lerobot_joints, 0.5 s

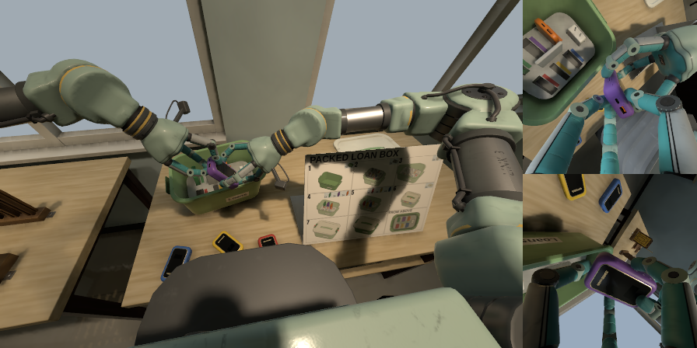R joints 98 40 -105 119 -71 29 140, 424 26 1031, -2 83 -55, -2 55 83, 66, tips 0 -39 147, 38 21 146, -36 20 146. L joints 107 47 -96 120 -85 67 -39, 424 76 1070, 2 -56 -83, 1 -83 56, 13, tips 0 32 146, 5 -3 148, -5 -3 147. Torso joints 362. Base. Head -9 49. Camera 104 -11 1394, 65 -10 -76, -15 -99 0
{"right_j1.pos": 97.6, "right_j2.pos": 40.3, "right_j3.pos": -104.6, "right_j4.pos": 118.9, "right_j5.pos": -70.7, "right_j6.pos": 29.3, "right_j7.pos": 140.1, "right_grip.pos": 46, "right_thumb_x.pos": 0.0, "right_thumb_y.pos": -38.8, "right_thumb_z.pos": 146.7, "right_index_x.pos": 38.0, "right_index_y.pos": 20.5, "right_index_z.pos": 146.4, "right_middle_x.pos": -35.7, "right_middle_y.pos": 19.5, "right_middle_z.pos": 146.4, "left_j1.pos": 107.0, "left_j2.pos": 46.9, "left_j3.pos": -96.2, "left_j4.pos": 119.6, "left_j5.pos": -84.9, "left_j6.pos": 67.1, "left_j7.pos": -38.6, "left_grip.pos": 9, "left_thumb_x.pos": 0.0, "left_thumb_y.pos": 31.8, "left_thumb_z.pos": 146.2, "left_index_x.pos": 4.9, "left_index_y.pos": -2.6, "left_index_z.pos": 147.6, "left_middle_x.pos": -5.3, "left_middle_y.pos": -2.6, "left_middle_z.pos": 147.3, "t1.pos": 362.1, "forward.pos": 0.0, "left.pos": 0.0, "turn_left.pos": 0.0, "pan.pos": -8.6, "tilt.pos": 48.8}

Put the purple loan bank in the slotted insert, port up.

{"right_j1.pos": 103.8, "right_j2.pos": 48.1, "right_j3.pos": -102.4, "right_j4.pos": 121.7, "right_j5.pos": -73.6, "right_j6.pos": 38.6, "right_j7.pos": 125.3, "right_grip.pos": 67, "right_thumb_x.pos": 0.0, "right_thumb_y.pos": -56.3, "right_thumb_z.pos": 145.8, "right_index_x.pos": 47.7, "right_index_y.pos": 27.7, "right_index_z.pos": 146.5, "right_middle_x.pos": -47.0, "right_middle_y.pos": 27.4, "right_middle_z.pos": 146.3, "left_j1.pos": 110.1, "left_j2.pos": 40.9, "left_j3.pos": -99.9, "left_j4.pos": 109.2, "left_j5.pos": -85.8, "left_j6.pos": 75.8, "left_j7.pos": -43.3, "left_grip.pos": 19, "left_thumb_x.pos": 0.0, "left_thumb_y.pos": 8.2, "left_thumb_z.pos": 136.7, "left_index_x.pos": -25.1, "left_index_y.pos": 14.5, "left_index_z.pos": 121.6, "left_middle_x.pos": 24.4, "left_middle_y.pos": 14.0, "left_middle_z.pos": 122.2, "t1.pos": 362.2, "forward.pos": 0.0, "left.pos": -0.1, "turn_left.pos": 0.0, "pan.pos": -8.6, "tilt.pos": 48.8}
